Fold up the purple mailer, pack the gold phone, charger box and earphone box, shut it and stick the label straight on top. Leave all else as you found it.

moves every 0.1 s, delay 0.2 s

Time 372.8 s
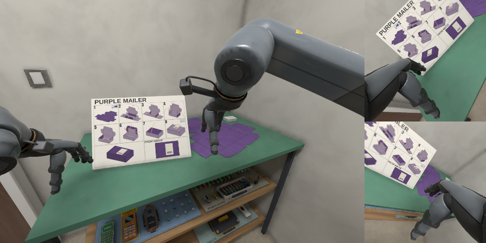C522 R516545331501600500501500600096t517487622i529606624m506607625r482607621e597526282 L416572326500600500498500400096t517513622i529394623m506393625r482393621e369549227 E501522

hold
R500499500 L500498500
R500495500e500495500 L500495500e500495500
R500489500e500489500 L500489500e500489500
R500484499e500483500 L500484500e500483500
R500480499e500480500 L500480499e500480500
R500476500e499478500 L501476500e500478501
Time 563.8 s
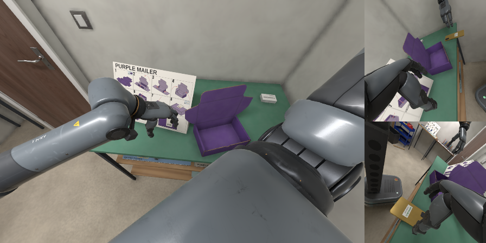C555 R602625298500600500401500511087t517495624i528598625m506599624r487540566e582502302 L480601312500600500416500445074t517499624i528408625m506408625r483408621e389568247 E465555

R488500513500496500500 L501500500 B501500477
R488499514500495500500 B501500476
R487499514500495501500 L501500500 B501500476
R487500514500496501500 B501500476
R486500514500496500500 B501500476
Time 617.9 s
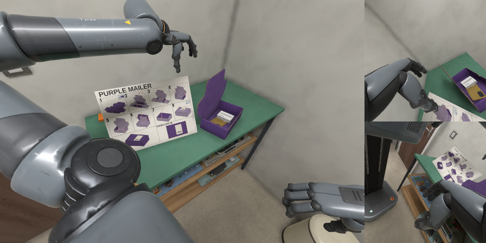C542 R574597270500600500411500545063t516507624i527586625m506587625r484587621e608578180 L500544386523593528440536428083t517503623i528403625m506405624r487460567e406514296 E545542

Lm500525465
Lt500503499
Lm500502493
Lm500501495
Lm500500496
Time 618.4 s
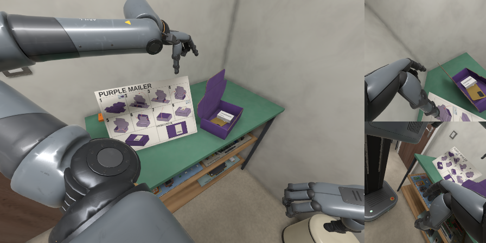C542 R574597270500600500411500545063t516507624i527586625m506587625r484587621e608578180 L500544386523593528440536428070t517512622i529395624m506456580r487460567e406514296 E545542

L501500500
L502499501501501502500
L505499503502503504500e504498506
L507499504503504506500e506497509
L510499504504505508500e507497512
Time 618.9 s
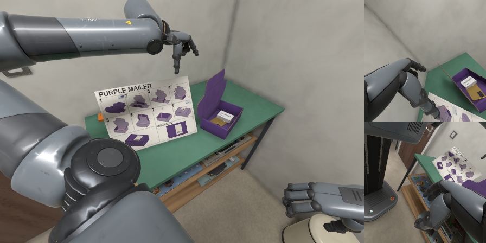C542 R574597270500600500411500545063t516507624i527586625m506587625r484587621e608578180 L500544386522593528439536429071t517513622i529395624m506456575r487460567e406514297 E545542

L513498505505507509500e508498514
L514498506505508510500e510499517
L515499507506509510500e511501519
L516500508506510510500e511503520
L516500508505510510500e512506522
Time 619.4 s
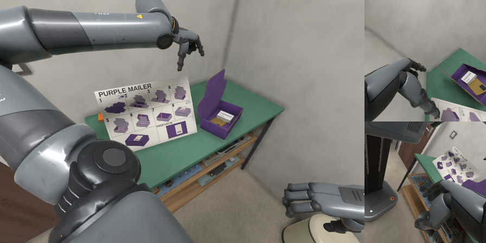C542 R574597270500600500411500545063t516507624i527586625m506587625r484587621e608578180 L505543389512594533427530439071t517513622i529395624m506456575r487460567e411513304 E545542

L515500509505511510500e512510523
L512501511505511509500e510513523
L507503514504510508500e508517522
L501504516504510507500e506520520
L493506519503509506500e503525518
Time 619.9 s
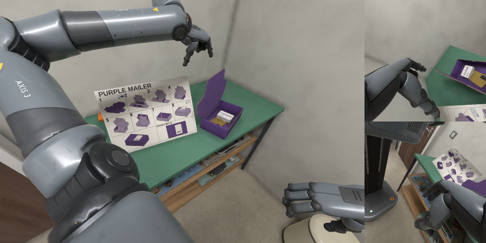C542 R574597270500600500411500545063t516507624i527586625m506587625r484587621e608578180 L513543394501591541412520457071t517513622i529395624m506456575r487460567e416517316 E545542

L484506522502508504500e501526515
L474508524501506503500e497530511
L461513527500504503500e493532507
L451514528500502502500e490532502
L440518527499500502500e487531497
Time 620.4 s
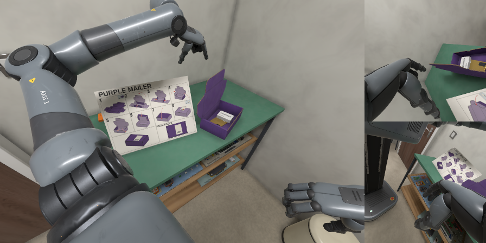C542 R574597270500600500411500545063t516507624i527586625m506587625r484587621e608578180 L507547405499589545405513472071t517513622i529395624m506456575r487460567e417531325 E545542

L429520524499499502500e484529492
L420521520499498502500e483526489
L413523514499496502500e481523485
L409522508499495502500e480521482
L407521501499494503500e480516478
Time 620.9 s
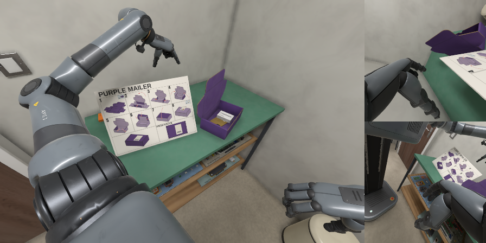C542 R574597270500600500411500545063t516507624i527586625m506587625r484587621e608578180 L473556419497590544404510473071t517513622i529395624m506456575r487460567e410548322 E545542

L409519494499494503500e481512477
L412516487499494503500e482509476
L418512482499494503500e484506477
L425509479500495503500e486505479
L434506478500495504500e488503480
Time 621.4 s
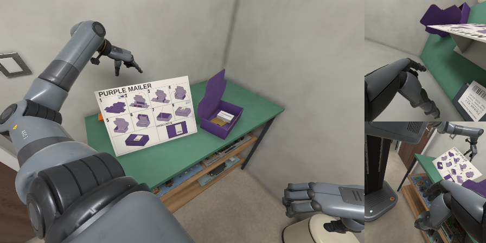C542 R574597270500600500411500545063t516507624i527586625m506587625r484587621e608578180 L423567418489590542407506463071t517513622i529395624m506456575r487460567e400557310 E545542

L445504479500496503500e490500482
L457502482500497503500e492497485
L467501485500497502500e494498489
L478500489500498502500e496499493
L489500494
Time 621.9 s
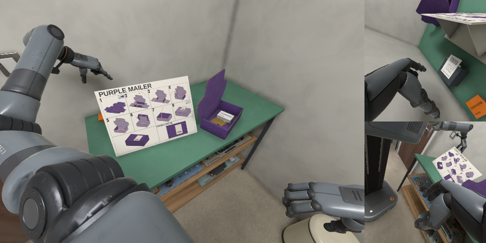C542 R574597270500600500411500545063t516507624i527586625m506587625r484587621e608578180 L389570407481589541410502456071t517513622i529395624m506456575r487460567e394558300 E545542

hold
hold
hold
L500499500
L499505501t500496501i500503501
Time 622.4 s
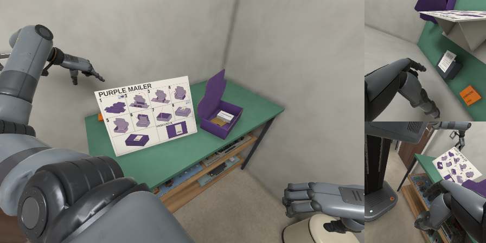C542 R574597270500600500411500545063t516507624i527586625m506587625r484587621e608578180 L383570404479589541411500454071t517513622i529395624m506456575r487460567e392558298 E545542

L495522502t500491502i499509501
L491539503t500490502i499511501
L490546504t500492501i499505500
L490546504t500495500i500504500e501513500
L490545504500501500500t500496500e503511502
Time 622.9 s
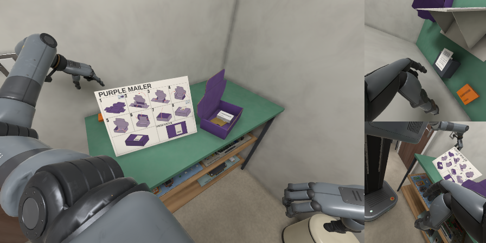C542 R574597271500600500411500545063t516507624i527586625m506587625r484587621e608578180 L381576405479589540411500454062t517508623i528401625m506456575r487460567e392562297 E545542

L490544503t500496501i500506501m500500499e504512504
L492544503500501500500t499500500i500499500e506514505
L492544503t500496500i500503500e506513507
L494540502t500488500i499510500m500500498r500500498
L496534501t501478500i498521500m500500497r500500497
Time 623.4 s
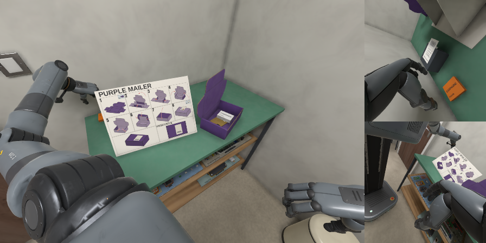C542 R574597270500600500411500545063t516507624i527586625m506587625r484587621e608578180 L375603407480589540411500455050t517499624i528409626m506456575r487460567e395569299 E545542

L499525500500501500500t500504499i500497499m500500501r500500501
L500516500i501490499r500500502
L500507500
hold
Lt500502500
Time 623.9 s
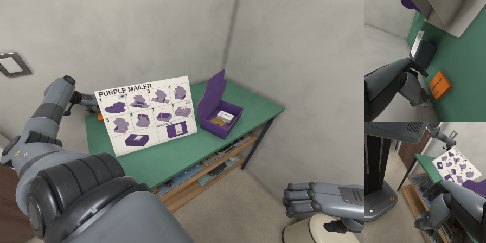C542 R574597270500600500411500545063t516507624i527586625m506587625r484587621e608578180 L373619408480589541410500456042t517493624i527413625m506456574r487460566e398574301 E545542

L500500500
L500500500
L500504500
L500515500
L501525501
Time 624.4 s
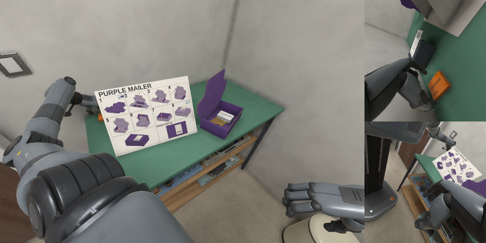C542 R574597270500600500411500545063t516507624i527586625m506587625r484587621e608578180 L373620408480589541410500456051t517500623i528408625m506456575r487460567e398574302 E545542

L501523501500501500500
L501515500
L500507499
hold
hold
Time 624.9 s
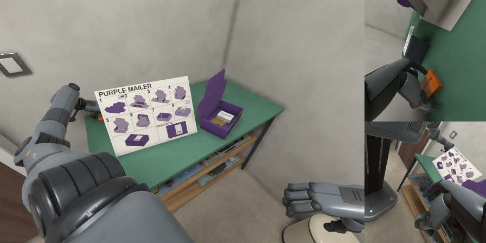C542 R574597271500600500411500545063t516507624i527586625m506587625r484587621e608578180 L373628408481589541410501457051t517500623i528409625m506456575r487460567e400577304 E545542

Lt500496500i499505500
Lt500490500i499510500
Lt500488500i499513500
Lt500488500i499514500
Lt500491500i499513500
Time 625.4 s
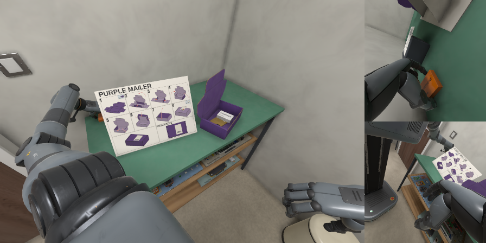C542 R574597271500600500411500545063t516507624i527586625m506587625r484587621e608578180 L374629408482589542410501457044t517494623i527410625m506456575r487460567e400578304 E545542

Lt500498500i499504500m500500499r500500499
Lt500496500i499508500m500500497r500500497
Lt501493499i499511499
Lm500500497r500500497
Lt501492499i499513499m500500497r500500497
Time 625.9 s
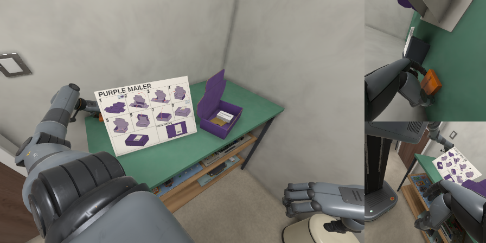C542 R574597271500600500411500545063t516507624i527586625m506587625r484587621e608578180 L374628408482589542410501457033t517486624i527416625m506456573r487460565e400578304 E545542

Lt501492499m500500497r500500497
Li499513499m500500497r500500497
Lm500500497r500500497
L497503499m500500497
L497497499m500500497r500499497
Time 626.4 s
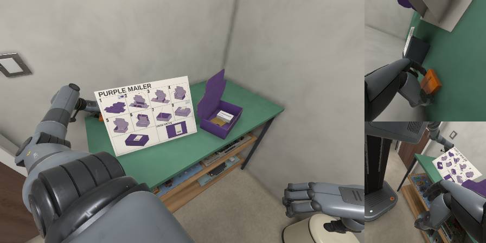C542 R574597271500600500411500545063t516507624i527586625m506587625r484587621e608578180 L374628408482589542410501457031t517484623i527417625m506456569r487460561e400578304 E545542

L498486499
L504471499t501490499i499512499m500500497
L510461498e489487487
L513457497m500499498r500499499e489486487
L512463498e492488490
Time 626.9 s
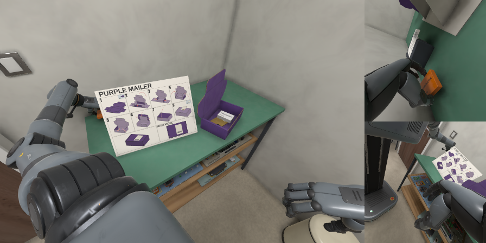C542 R574597270500600500411500545063t516507624i527586625m506587625r484587621e608578180 L375621407481589541410500457032t516486623i527419625m506456565r487459557e399576301 E545542

R500500500 L506480499
hold
hold
L499500500
hold
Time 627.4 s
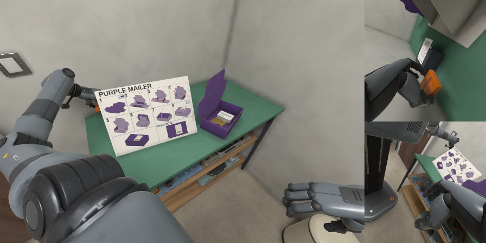C542 R574597270500600500411500545063t516507624i527586625m506587625r484587621e608578180 L379609407481589541410500457032t516486623i527419625m506455563r486458557e395571298 E545542

Le504509502
L501500500e509519505
Le511521507
L502500501e512519508
L510484503500499500500e510513509
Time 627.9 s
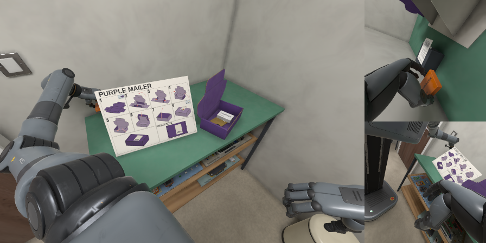C542 R574597270500600500411500545063t516507624i527586625m506587625r484587621e608578180 L378608407481589541410500457032t516486623i527419625m506455563r486458557e397575299 E545542

L520464507500498500500
L526452510500498501500
L529451511500497501500t503489499
R500500500 L532455514500497500500
L535461518500497500500
